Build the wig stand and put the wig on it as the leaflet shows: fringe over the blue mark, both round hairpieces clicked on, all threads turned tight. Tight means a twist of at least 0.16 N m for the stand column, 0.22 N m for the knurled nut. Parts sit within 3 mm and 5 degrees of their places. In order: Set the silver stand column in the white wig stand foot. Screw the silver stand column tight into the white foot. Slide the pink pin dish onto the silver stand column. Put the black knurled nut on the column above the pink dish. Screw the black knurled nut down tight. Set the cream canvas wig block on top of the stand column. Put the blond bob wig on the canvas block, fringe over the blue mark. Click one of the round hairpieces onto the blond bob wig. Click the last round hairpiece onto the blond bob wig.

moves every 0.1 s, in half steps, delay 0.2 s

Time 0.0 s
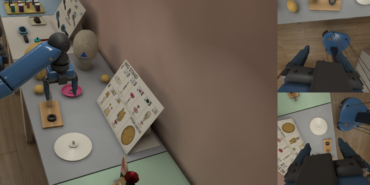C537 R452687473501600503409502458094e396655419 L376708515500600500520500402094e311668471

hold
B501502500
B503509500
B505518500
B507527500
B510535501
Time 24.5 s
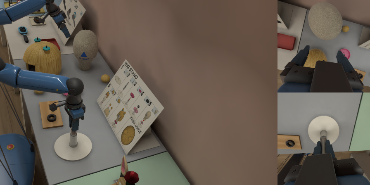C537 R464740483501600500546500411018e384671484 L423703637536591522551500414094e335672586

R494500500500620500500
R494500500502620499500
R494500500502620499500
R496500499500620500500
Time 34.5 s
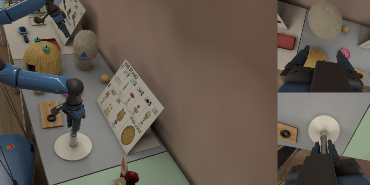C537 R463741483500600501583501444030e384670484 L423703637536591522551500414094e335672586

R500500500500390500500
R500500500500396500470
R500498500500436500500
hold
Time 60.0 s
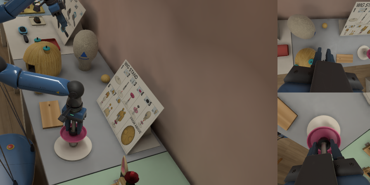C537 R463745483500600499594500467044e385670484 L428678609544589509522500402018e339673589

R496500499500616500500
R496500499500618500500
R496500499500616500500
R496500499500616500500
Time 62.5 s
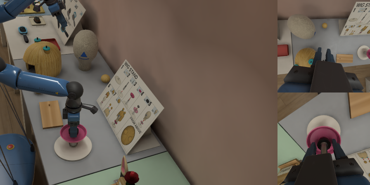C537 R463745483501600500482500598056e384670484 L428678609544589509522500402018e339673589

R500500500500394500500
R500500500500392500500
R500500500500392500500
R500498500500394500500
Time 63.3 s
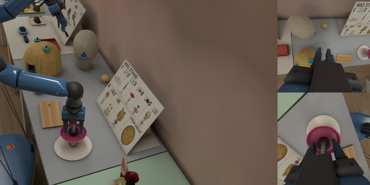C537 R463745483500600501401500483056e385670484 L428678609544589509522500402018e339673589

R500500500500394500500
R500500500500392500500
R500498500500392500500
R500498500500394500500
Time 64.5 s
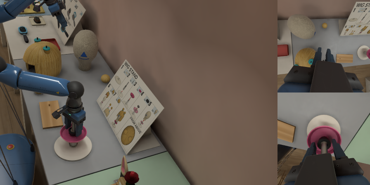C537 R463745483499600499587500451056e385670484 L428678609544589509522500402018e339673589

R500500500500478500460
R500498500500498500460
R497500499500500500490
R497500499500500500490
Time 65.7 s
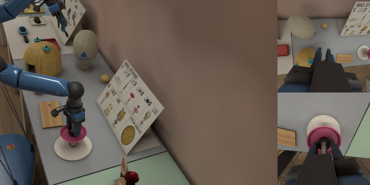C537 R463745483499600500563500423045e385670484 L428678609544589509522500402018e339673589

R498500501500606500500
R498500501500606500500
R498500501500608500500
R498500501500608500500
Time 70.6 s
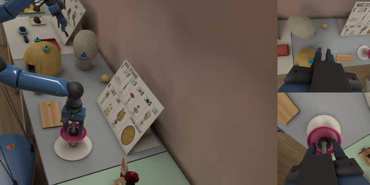C537 R463745483500600499600500495050e385670484 L428678609544589509522500402018e339673589

R497500499500502500490
R497500499500508500490
R497500499500546500500
R497500499500586500500
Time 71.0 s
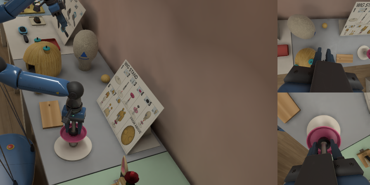C537 R463745483500600499600500497044e385670484 L428678609544589509522500402018e339673589

R498500501501604502500
R498500501501608502500
R497500499500608500500
R497500499500608500500
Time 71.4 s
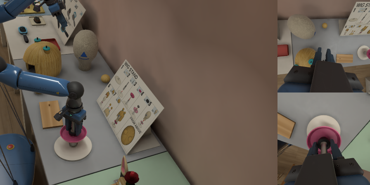C537 R463745483500600500589500455044e385670484 L428678609544589509522500402018e339673589

R498500501501608502500
R498500501501608502500
R498500501500608500500
R498500501500606500500
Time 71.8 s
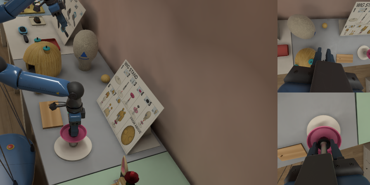C537 R463745483499600500518500402044e385670484 L428678609544589509522500402018e339673589

R498500501501606502500
R498500501500608500500
R498500501500608500500
R498500501500608500500
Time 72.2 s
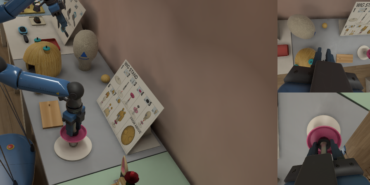C537 R463745483500600500441500420044e385670484 L428678609544589509522500402018e339673589

R498500501500606500500
R498500501500606500500
R498500501500606500500
R498500501500608500500
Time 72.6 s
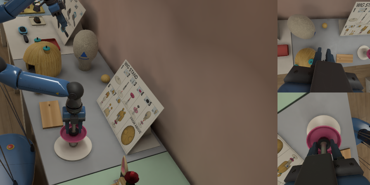C537 R463745483500600500401500489044e385670484 L428678609544589509522500402018e339673589

R498500501500608500500
R498500501500606500500
R498500501500606500500
R498500501500600500512
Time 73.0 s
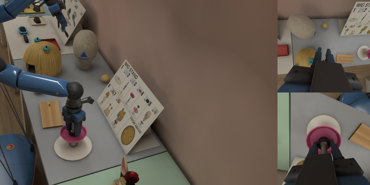C537 R463745483501600500424500565044e385670484 L428678609544589509522500402018e339673589

R498500501500562500500
R498500501500522500500
hold
hold
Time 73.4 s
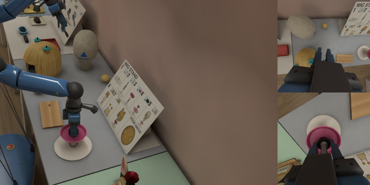C537 R463746483501600500480500598044e385670484 L428678609544589509522500402018e339673589

hold
hold
hold
R500498500500454500500
R500498500500408500500
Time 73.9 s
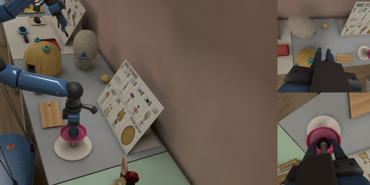C537 R463746483501600500482500598056e384670484 L428678609544589509522500402018e339673589

R500500500500394500500
R500500500500394500500
R500500500500394500500
R500500500500394500500
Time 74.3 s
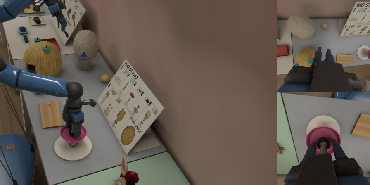C537 R463746483500600500426500568056e385670484 L428678609544589509522500402018e339673589

R500498500502392499500
R500498500502392499500
R497500499500392500500
R497500499498394501500
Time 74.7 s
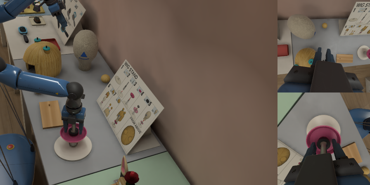C537 R463745483500600501400500503056e385670484 L428678609544589509522500402018e339673589

R500500500500394500500
R500500500500394500500
R500500500500394500500
R500498500500392500500
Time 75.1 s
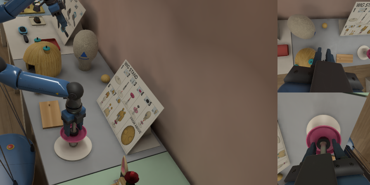C537 R463746483500600501429500429056e385670484 L428678609544589509522500402018e339673589

R500498500500392500500
R500500500500392500500
R500500500500394500500
R500500500500394500500
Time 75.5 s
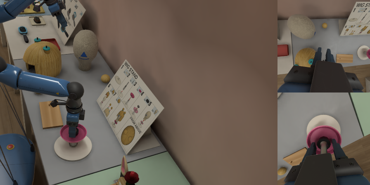C537 R463745483499600500514500401056e385670484 L428678609544589509522500402018e339673589

R500500500500392500500
R500500500500394500500
R500498500500394500500
R500498500500400500460
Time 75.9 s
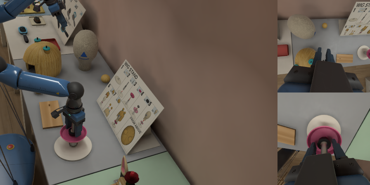C537 R463746483499600500582501442056e385670484 L428678609544589509522500402018e339673589

R500500500500438500460
R499500498500478500460
hold
R500500500500502500460
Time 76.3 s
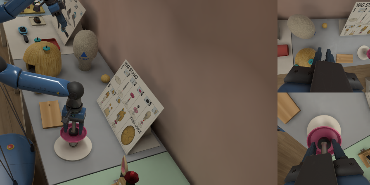C537 R463746483499600499600501495056e385670484 L428678609544589509522500402018e339673589

R498500501500502500490
R498500501500508500490
R498500501500546500490
R498500501500586500500
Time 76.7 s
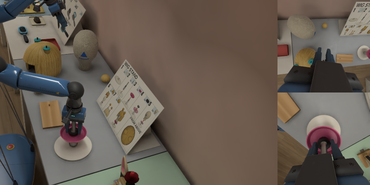C537 R463745483500600499600500496045e385670484 L428678609544589509522500402018e339673589

R498500501500602500500
R498500501500606500500
R498500501500606500500
R498500501500606500500
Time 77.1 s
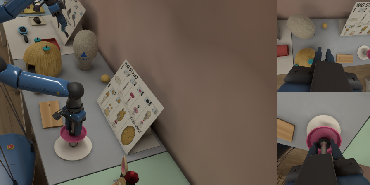C537 R463746483499600500578500438045e385670484 L428678609544589509522500402018e339673589

R498500501500606500500
R498500501500606500500
R498500501500606500500
R498500501500606500500
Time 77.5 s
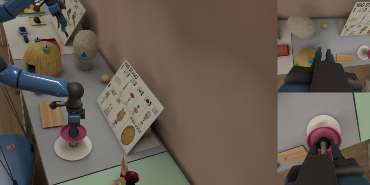C537 R463746483499600500519500402045e385670484 L428678609544589509522500402018e339673589

R498500501500608500500
R498500501500608500500
R498500501500606500500
R497500499500606500500
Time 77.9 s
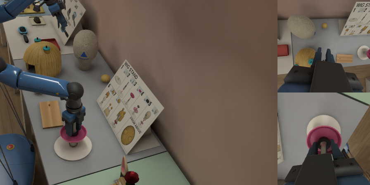C537 R463746483500600501433500426045e385670484 L428678609544589509522500402018e339673589

R497500499500606500500
R497500499500606500500
R497500499500606500500
R497500499500606500500
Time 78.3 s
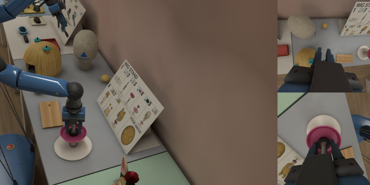C537 R463746483501600501400501497045e385670484 L428678609544589509522500402018e339673589

R497500499500606500500
R497500499500604500500
R497500499500592500500
R497500499500578500500
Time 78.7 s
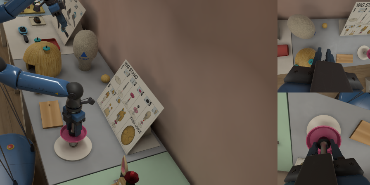C537 R463746483501600500429500570045e385670484 L428678609544589509522500402018e339673589

R497500499500562500500
R497500499500546500500
R498500501500528500500
hold
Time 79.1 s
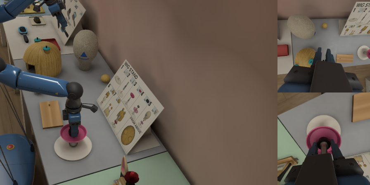C537 R463746483501600500474500596046e384670484 L428678609544589509522500402018e339673589

hold
R500500500500502500521
hold
hold
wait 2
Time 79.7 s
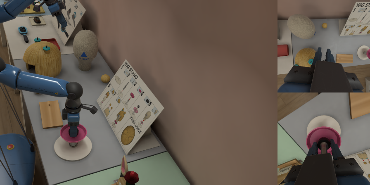C537 R463746483501600500481500598045e384670484 L428678609544589509522500402018e339673589

hold
hold
hold
R500474500 L511506501502508499511
R500448500 L523514501504514499525
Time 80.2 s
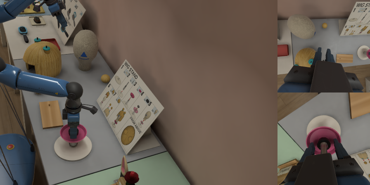C537 R463746483501600500482500598066e384670484 L428678609544589509522500402018e339673589

R500422500500494500500 L525516500504516499500
R498410501500482500500 L525516500504516499539
R498430501500446500500 L523512501504514501500
R500460500498412501500 L519510500503512501530
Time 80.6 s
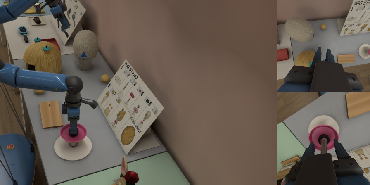C537 R463736483501600500480500598066e383671484 L432681609545589507513501401026e341673589

R503476501498396501500 L516508499502512499500
R503478503498394501506 L515508500502510499515
R502480506500394500500 L513508500503508501500
R502482508500394500510 L513506500503508501510
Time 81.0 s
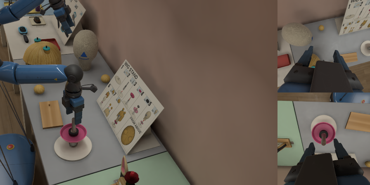C537 R463724483502600500430501571066e382671484 L437683609546589505503504400071e343673590

R505484509499396498500 L513506500502510499500
R505486509499396498505 L513508500502510499500
R506488511499394498500 L515508500503510501500
R507490510499394498505 L517508501503512501500
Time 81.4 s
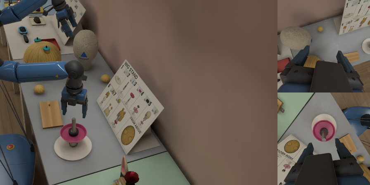C537 R464720485502600501400502499076e383671484 L440685609546589503496505400094e346673590

R508492512499394498500 L525512500503516501500
R509492514499394498508 L534518500504522501500
R509494516501396496500 L532518500504522501500
R509496516501396496500 L525512500504516499500
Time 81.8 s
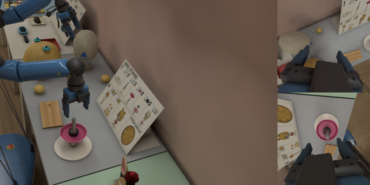C537 R465718487503600502432503427086e385670484 L444687609545589500486507401094e349672591

R509498516501394496500 L513506500502508499500
R509500516501394496500
R508502518502396493500
R510502518501394491500
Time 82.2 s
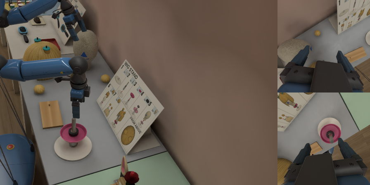C537 R467717490503600504495505400094e387670485 L449690609545589497475510404094e353672592

R511504520501394491500 L500500500
R511504520501396491500
R512504519503396489500
R513506521502396487500
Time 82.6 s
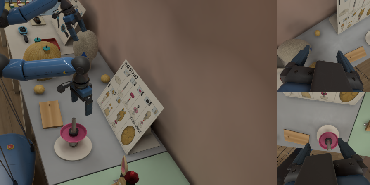C537 R470718495503600508576503435094e389669485 L449690609545589497474510404094e353672592

R511508522501396485500
R511506520501396485500
R511506522501396485500
R513506521501396483500
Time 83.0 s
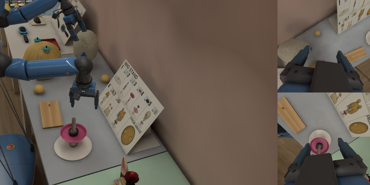C537 R473720499504599512599495509094e391669486 L450690609545589497474510404094e353672592

R513506521500402481500
R511506520501410483500
R507504515500430485500
R507502508499452490500
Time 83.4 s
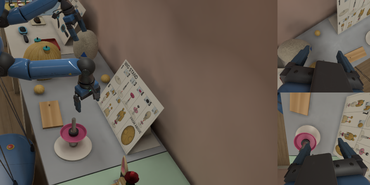C537 R476721504505598517563484576094e393668487 L450690609545589497474510404094e353672592

R504502505501476496500
R501500502
R500498500500500500500
hold
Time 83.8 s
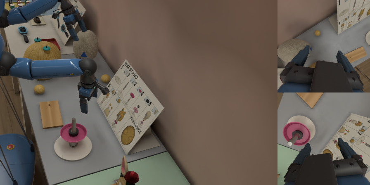C537 R477722506506598519528481594094e394667487 L449690609545589497474510404094e353672592

hold
hold
B500500503
B500500513
B500501527
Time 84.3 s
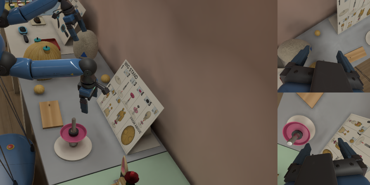C537 R477722506506598519528481594094e394667487 L450690609545589497474510404094e353672592

R498500501 B501502541
B501502553
B501502562
B501502568
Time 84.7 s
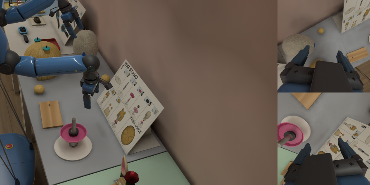C537 R479722517504598519520480596094e398667492 L443690618545589501482510402094e348672594

B501502571
B500502571
B500502568
B501502562
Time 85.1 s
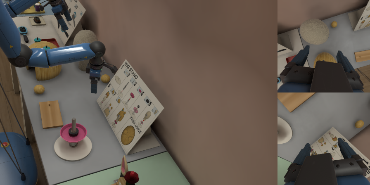C537 R479722549500598519500481598094e405668507 L424691640544589510502510401094e336672597

B501502554
B501501543
B500501530
B500500515
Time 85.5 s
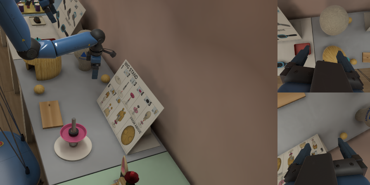C537 R473722577497598519482481596094e408667522 L402690656541589518521510403094e324672597

hold
hold
hold
hold
